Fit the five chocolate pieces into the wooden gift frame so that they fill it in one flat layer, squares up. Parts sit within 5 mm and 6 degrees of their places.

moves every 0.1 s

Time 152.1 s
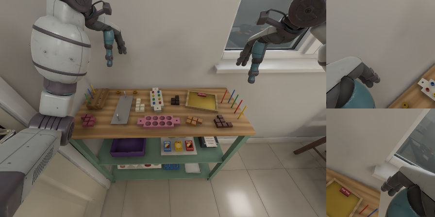C545 R582557366500600500517500599119t521486652i530630654m506630655e648557265 L446556394500600500482500402119t521514652i530370654m506370654e397592317

hold
B500499500
B500496500
B501493500
B501489500
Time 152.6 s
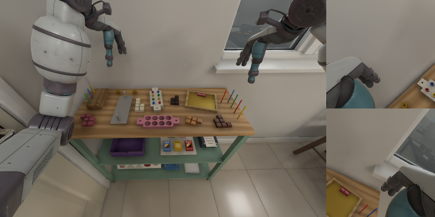C545 R582557366500600500517500599119t521486652i530630654m506630655e648557265 L446556394501600500482500402119t521514652i530370654m506370654e398592317

B501485500
B501480500
B502477499
B502474499
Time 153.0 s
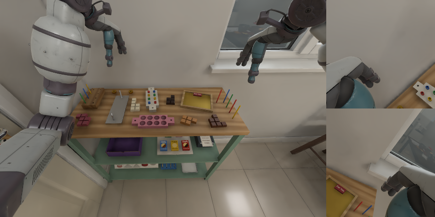C545 R582557366500600500517500599119t521486652i530630654m506630655e649557265 L446556394501600500482500402119t521514652i530370654m506370654e399592316

B503472499
B503469500
B503466500
B503464500
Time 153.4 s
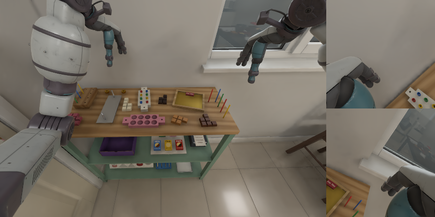C545 R582557366500600500517500599119t521486652i530630654m506630655e650557265 L446556394500600500482500402119t521514652i530370654m506370654e399592316

B503462499
B503460499
B503459500
B504459500
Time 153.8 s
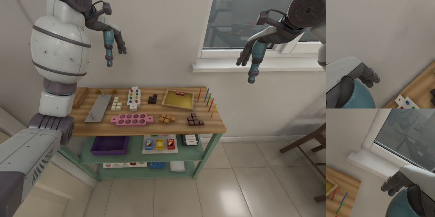C545 R582557366500600500517500599119t521486652i530630654m506630655e648557265 L446556394500600500482500402119t521514652i530370654m506370654e397592317

B504459499
B503458499
B503458500
B503459500
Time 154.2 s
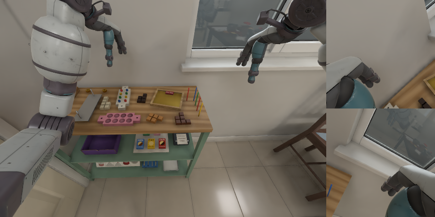C545 R582558366500600500517500599119t521486652i530630654m506630655e648557265 L446556394500600500482500402119t521514652i530370654m506370654e397592316

B504461499
B503462499
B503464499
B503466500
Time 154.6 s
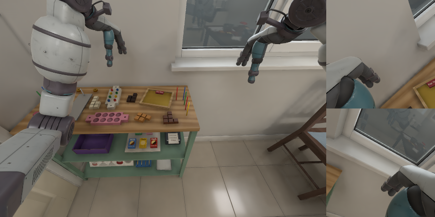C545 R582558366500600500517500599119t521486652i530630654m506630655e648557265 L446556394500600500482500402119t521514652i530370654m506370654e397592316

B503469500
B502471500
B502474499
B502477499
